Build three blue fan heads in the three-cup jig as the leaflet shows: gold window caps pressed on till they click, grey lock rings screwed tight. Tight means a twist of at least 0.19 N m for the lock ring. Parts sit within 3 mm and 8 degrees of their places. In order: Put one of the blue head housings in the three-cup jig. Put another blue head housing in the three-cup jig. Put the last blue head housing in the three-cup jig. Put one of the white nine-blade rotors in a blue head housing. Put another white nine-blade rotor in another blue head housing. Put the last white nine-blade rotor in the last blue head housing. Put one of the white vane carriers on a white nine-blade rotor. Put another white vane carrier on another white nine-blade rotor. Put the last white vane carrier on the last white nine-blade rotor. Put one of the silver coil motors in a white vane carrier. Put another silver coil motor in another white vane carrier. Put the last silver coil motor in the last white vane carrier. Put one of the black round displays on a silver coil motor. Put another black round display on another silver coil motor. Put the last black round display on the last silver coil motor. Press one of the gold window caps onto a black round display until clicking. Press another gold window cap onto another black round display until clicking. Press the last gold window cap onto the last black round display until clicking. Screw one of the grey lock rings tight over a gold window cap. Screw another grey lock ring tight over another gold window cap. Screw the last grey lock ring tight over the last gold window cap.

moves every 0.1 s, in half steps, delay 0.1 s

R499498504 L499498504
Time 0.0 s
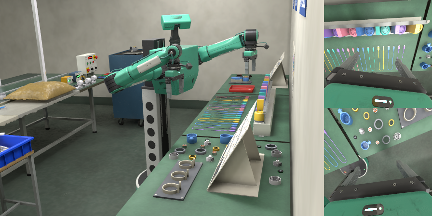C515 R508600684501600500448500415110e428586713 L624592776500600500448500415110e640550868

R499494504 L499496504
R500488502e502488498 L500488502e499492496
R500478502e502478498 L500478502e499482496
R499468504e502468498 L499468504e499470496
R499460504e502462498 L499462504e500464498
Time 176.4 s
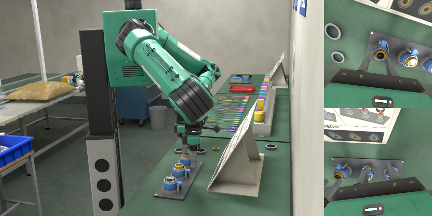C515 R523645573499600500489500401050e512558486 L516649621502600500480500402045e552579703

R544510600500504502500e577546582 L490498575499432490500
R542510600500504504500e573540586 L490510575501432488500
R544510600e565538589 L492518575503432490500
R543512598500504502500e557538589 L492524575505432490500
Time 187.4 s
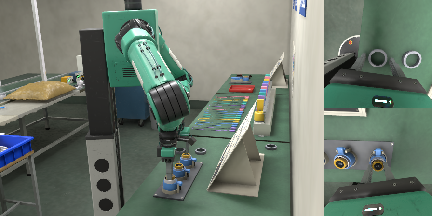C515 R497652561500600500487500401034e496557479 L511668663507597521595500469071e519594741

hold
L498500504
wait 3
R498506502
R498512502
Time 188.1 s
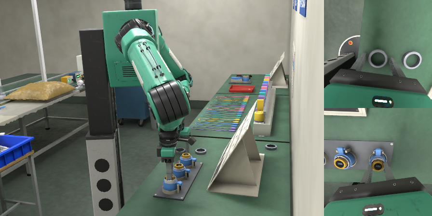C515 R497652561500600500487500401034e496557479 L511668663507597521595500469071e519594741

hold
R498502500500500500511 L498498500500500500460
R498500500 L498500500500500500460
L498500502500500500460
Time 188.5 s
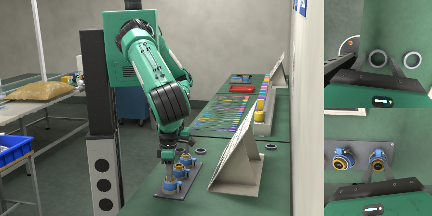C515 R497654561500600500487500401034e496558479 L511668663507597521595500469071e519594741

L498500502500500500460
R498496502 L498496500500498500490
R500484500500496500500 L498482496500492500490
R504470494500488500500 L495464486500482500490
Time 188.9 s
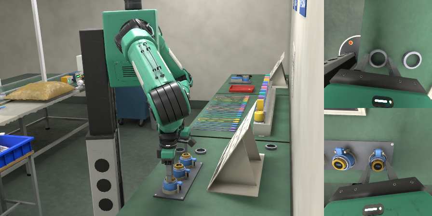C515 R497654561500600500487500401045e496558479 L511667663506597522595500470054e519594741

R513466481500468500500 L492456468500460500500e520504471
R522472469500448498526 L487458453500438500500e539502450
R530480462500436498500 L487464443502426500500e547500439
R532486460500430500500 L485468439502424502500e545498439
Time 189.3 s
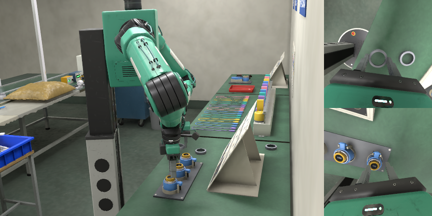C515 R500648557500600500515500401056e495551476 L509659656499598522600500503054e523594736

R532490458500430500500 L485470439500424500500e539498444
R530490458500430500500 L485470439500424500500e512512455
R528492460500428498500 L485470439500422500500e498518460
R530492460500428498500 L485472439500424500500e494518460
